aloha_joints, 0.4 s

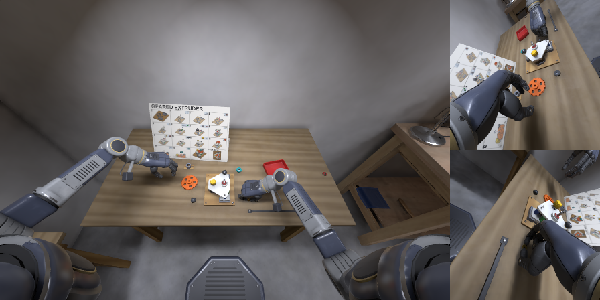R joints 59 23 -78 79 58 -72 -74, 410 -110 4, 0 1 -100, 13 99 1, 3, tips 18 33 107, 19 58 108, 7 44 64, -10 42 58, -22 41 52. L joints 67 66 -96 80 101 -61 -65, 476 258 128, 0 0 -100, -35 94 0, 37, tips 15 -21 125, 24 -72 126, 6 -72 126, -10 -40 66, -21 -39 60. Torso joints 717. Base. Head 0 50. Camera 111 1 734, 64 0 -77, 0 -100 0
[1.174, 1.150, -1.675, 1.403, 1.755, -1.062, -1.130, 0.38, 0.015, -0.021, 0.125, 0.024, -0.072, 0.126, 0.006, -0.072, 0.126, -0.010, -0.040, 0.066, -0.021, -0.039, 0.060, 1.027, 0.402, -1.365, 1.387, 1.020, -1.252, -1.294, 0.03, 0.018, 0.033, 0.107, 0.019, 0.058, 0.108, 0.007, 0.044, 0.064, -0.010, 0.042, 0.058, -0.022, 0.041, 0.052, 0.717, 0.000, 0.000, 0.000, 0.000, 0.873]

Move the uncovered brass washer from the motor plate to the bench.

[1.174, 1.150, -1.675, 1.403, 1.755, -1.062, -1.130, 0.38, 0.015, -0.021, 0.124, 0.024, -0.073, 0.126, 0.006, -0.073, 0.126, -0.010, -0.040, 0.066, -0.021, -0.039, 0.059, 1.019, 0.396, -1.363, 1.362, 1.018, -1.233, -1.311, 0.00, 0.018, 0.036, 0.105, 0.018, 0.054, 0.106, 0.007, 0.044, 0.064, -0.011, 0.042, 0.058, -0.021, 0.041, 0.052, 0.717, 0.000, 0.000, 0.000, 0.000, 0.873]
